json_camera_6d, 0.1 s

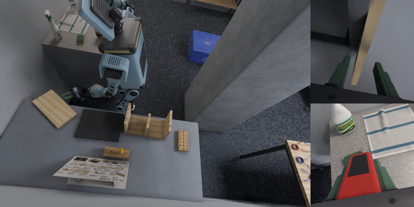R -622 -823 1350, -77 26 59, 8 -87 49, 42. L -837 -64 1374, -86 36 -36, 16 -49 -86, 44. Base. Camera 2058, 15 -47 -87
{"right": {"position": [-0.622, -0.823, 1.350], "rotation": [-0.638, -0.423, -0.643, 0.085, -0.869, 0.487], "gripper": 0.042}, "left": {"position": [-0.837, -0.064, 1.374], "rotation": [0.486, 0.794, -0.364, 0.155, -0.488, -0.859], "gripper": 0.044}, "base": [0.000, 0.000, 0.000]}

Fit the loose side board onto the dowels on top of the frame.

{"right": {"position": [-0.621, -0.823, 1.349], "rotation": [-0.638, -0.423, -0.644, 0.085, -0.869, 0.487], "gripper": 0.032}, "left": {"position": [-0.853, -0.057, 1.367], "rotation": [0.493, 0.795, -0.354, 0.157, -0.481, -0.863], "gripper": 0.044}, "base": [0.000, 0.000, 0.000]}
